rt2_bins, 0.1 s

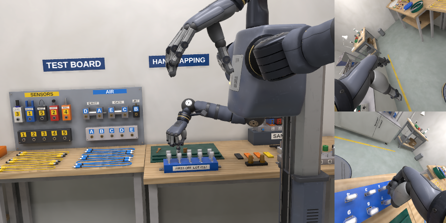R 289 -366 94, 2 3 -100, 67 74 4, 0, tips 21 44 80, 17 47 124, 6 43 74, -10 40 66, -23 39 60. L 292 363 485, 0 0 -100, -100 0 0, 96, tips 15 12 123, 21 -106 124, 4 -106 125, -13 -107 122, -28 -104 102. Base. Camera 390 985 505, -4 -99 -17, -100 5 -4

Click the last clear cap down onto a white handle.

0 128 128 129 128 128 128 255 128 128 128 128 128 128 128 128 128 128 128 128 128 128 128 128 128 128 128 128 128 0 128 128 128 128 128 128 128 128 128 128 128 128 128 128 128 128 128 128
